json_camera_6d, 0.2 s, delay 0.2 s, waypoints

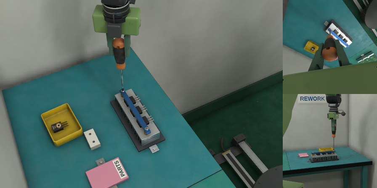R -59 -110 817, 0 65 76, 99 10 -9, 31. Base. Camera 769, -1 -65 -76
{"arm": {"position": [-0.059, -0.110, 0.817], "rotation": [0.132, -0.756, 0.641, 0.991, 0.097, -0.089], "gripper": 0.031}, "base": [0.000, 0.000, 0.000]}

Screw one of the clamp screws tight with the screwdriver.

{"arm": {"position": [-0.057, -0.107, 0.819], "rotation": [0.893, -0.345, 0.287, 0.449, 0.681, -0.578], "gripper": 0.001}, "base": [0.000, 0.000, 0.000]}
